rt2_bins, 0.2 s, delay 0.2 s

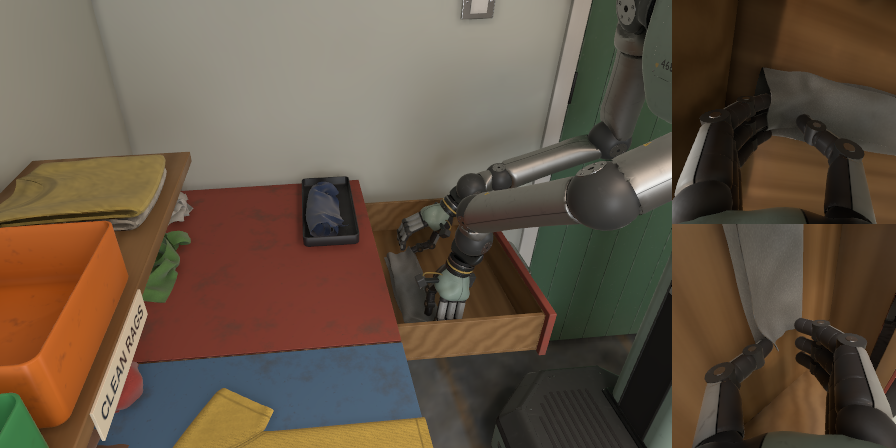R 523 -323 702, 67 -2 -74, 74 0 67, 25, tips 0 -22 145, 23 21 147, 0 21 146, -23 21 147. L 523 -37 696, 28 -2 -96, 17 -98 7, 27, tips 0 24 145, 23 -22 147, 0 -22 147, -23 -21 147. Base. Camera 797 797 1511, -5 -84 -54, -100 8 -3

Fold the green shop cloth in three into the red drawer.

0 122 128 129 128 128 128 204 128 128 128 128 128 128 128 128 128 128 128 128 122 130 129 128 128 128 199 128 128 128 128 128 128 128 128 128 128 128 128 128 128 128
